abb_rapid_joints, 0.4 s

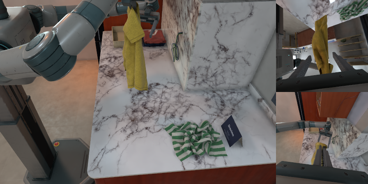R joints 116 34 -84 90 129 -60 -20, 629 6 648, 15 77 -62, 98 -19 0, 4. L joints 80 36 -65 60 145 -93 -78, 677 157 445, -31 -90 -31, 94 -33 0, 92. Torso joints 885. Base. Camera 612 -910 959, 3 75 -66, 100 -5 -1
T_ROB_R: MoveAbsJ [116.1,34.2,-84.4,90.2,128.8,-59.7,-19.7], vmax, fine, tool0;
T_ROB_R: g_MoveTo 3.6;
T_ROB_L: MoveAbsJ [79.7,36.5,-64.6,59.8,145.0,-93.2,-78.5], vmax, fine, tool0;
T_ROB_L: g_MoveTo 92.3;
Set_torso [884.7];
Set_base [0.0,0.0,0.0];

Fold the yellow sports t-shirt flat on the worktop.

T_ROB_R: MoveAbsJ [116.1,34.1,-84.3,90.0,128.9,-59.8,-19.8], vmax, fine, tool0;
T_ROB_R: g_MoveTo 0.0;
T_ROB_L: MoveAbsJ [76.4,38.6,-65.1,71.6,144.8,-84.3,-75.8], vmax, fine, tool0;
Set_base [0.1,0.1,0.0];
